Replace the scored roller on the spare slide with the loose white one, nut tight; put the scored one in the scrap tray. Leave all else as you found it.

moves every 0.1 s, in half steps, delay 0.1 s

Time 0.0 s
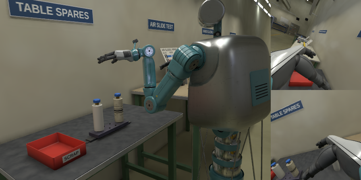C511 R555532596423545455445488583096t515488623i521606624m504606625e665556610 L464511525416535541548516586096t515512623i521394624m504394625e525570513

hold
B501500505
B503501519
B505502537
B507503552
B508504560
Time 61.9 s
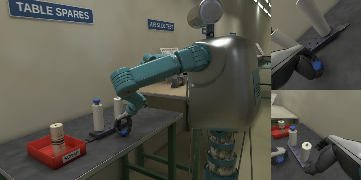C511 R499556571489590459403500526072t515503624i521590626m504590625e593516624 L482611523500600500589500455029t515474623i522431625m504429624e489529448

R602478513 L500464500500494500500t504462484i498527490
R602478513500498497500 L500434503500488500500t503469488i498522493m501512496
R604476515 L499414506500476500500t503475492i498517495m501509497e492466506
R601476514 L498404507500466500500t503476493i499516496m500509498e489462519
R598478514 L499400508500462500500t503475492i499517495e488464527
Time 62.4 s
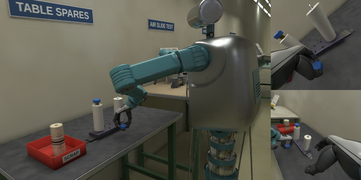C511 R526549575489591459403500525072t515503624i521590626m504590625e615513634 L481597524500600501594500467030t515475624i521431625m504429624e488523448

R591482512 L498400507498460501500t503474492i499518495e488466530
R571484510 L498400507497460500500t503475492i499517495m501509497e489464537
R549490507 L499402508499460498500t502476492e490460539
R525496503 L499404511500460500500i499516495
L495410517500460500500e494452551
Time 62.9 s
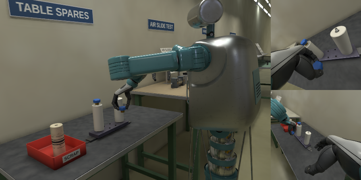C511 R545546578490591459403500525072t515503624i521590626m504590625e631511637 L481571525500600501600500502030t515475624i521431625m504430625e485513457

L493424526499460498500e497440564
L490440542499460498500e503434577
L488460558497460500500e508440588
L483478572498460501500e517452602
L482496583498462501500e527458611
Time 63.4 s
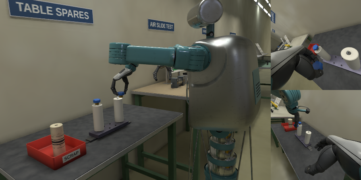C511 R545545578490591459403501525072t515503624i521590626m504590625e631511637 L478555536500600500593500538030t515475624i521431625m504430625e486499478

L478504591500462500500e540458614
L477506590501462502500e548470612
L479508580502466503500e548496602
L486518557501478502500e536512571
L491524530501488502500
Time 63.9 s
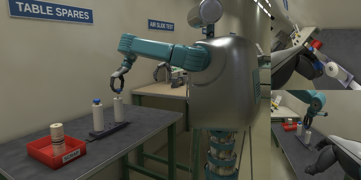C511 R545545578490591459403501525072t515503624i521590626m504590625e631511637 L473557558500600500575500566030t515475624i521431625m504430625e497494505

L494518512
hold
hold
hold
L498508501
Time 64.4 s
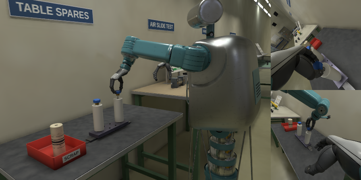C511 R545545578490591459403501525072t515503624i521590626m504590625e631511637 L472559560499600500573500568030t515475624i521431625m504430625e498496507

L498516501
L498520501
L500516500
L502510499
L503504498500508500500t502477493i499515496m500508498
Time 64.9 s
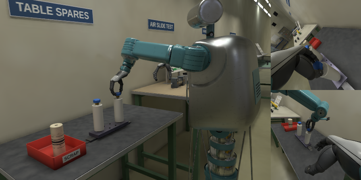C511 R545545578490591459403501525072t515503624i521590626m504590625e631511637 L472563561499600500573500568030t515475624i521431625m504430625e498498508

L503504498499546498500t501481495i500513497m500506498
L502506499499588498500t500484496i500511498
L502506499500612500500t500486497i500510498m501505499e463468412
L502504499500616500500t500487497i499509498m501504499
R498500501 L503504498499616498500i499508498
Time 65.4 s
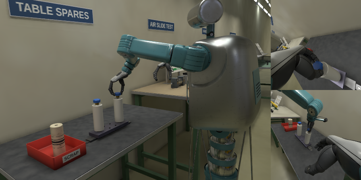C511 R545545577490591459403501525072t515503624i521590626m504590625e631511637 L472563561499600501599501512031t516476624i522431625m504430625e491492491

L503506498499616498500t500486497e473500402
L502504496499614498500t500484496i499510497
L502504496500610500500t500483496m500505499e486508422
L500506497502598499500t500482496i499511497
L500504497502584499500t500481495i500512497m500506498e495506465
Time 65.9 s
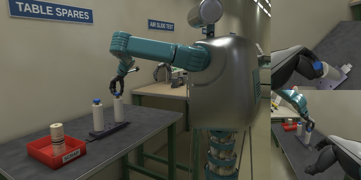C511 R545545578490591459403501525072t515503624i521590626m504590625e631511637 L473563560499600500563500422031t516476624i521431625m504430625e487493470

L499504498500576500500t500480495
L497504500500572500500
L497504500500572500500i499512497e490562490
L497504500500572500500e490582503
L497504500500580500500e495588522
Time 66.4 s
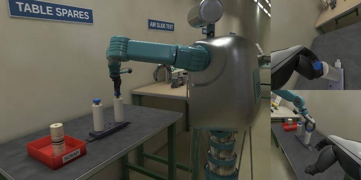C511 R545545578490591459403501525072t515503624i521590626m504590625e631511637 L473563560499600499501499400030t516476624i521432625m504430624e485504467

L497504500500592500500t500481495i499511497m501505499e501582553
L497504500502602499500
L496504501502606499500
L497504502500598500500
L498504501500560500500
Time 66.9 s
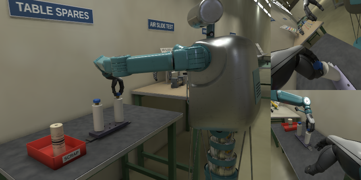C511 R545545577490591459403501525072t515503624i521590626m504590625e631511637 L473563559500600500425500434031t517476624i521431625m504430625e488516489

L500504503500522500500
hold
hold
Lt498482495
L500502503t499491498i500505499m500502499
L500500503500494500500t500501500i500499500m500499500
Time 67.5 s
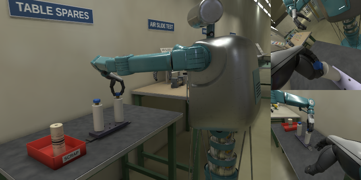C511 R545545578490591459403501525072t515503624i521590626m504590625e631511637 L473563559500600500415500448031t516476624i521431625m504430625e489516492

L500500503500458500500
L500500503500418500500t500501500i500498500m500498500e472498400
L500498500502400499500t500501500i500498500m500497500
L502498499502398499500t500503500i500497500m500496500
L501498502503404500500t500505500i500495500m500495500
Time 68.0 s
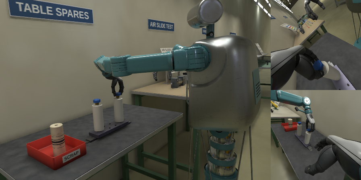C511 R545545578490591459403501525072t515503624i521590626m504590625e631511637 L472563560500600499457499410036t516479624i521428625m504427625e485514472

L501500502503412500500t499504500e497468451
L501498502502416499500
L501500502502416499500
L501500502502416499500
L501500502502414499500
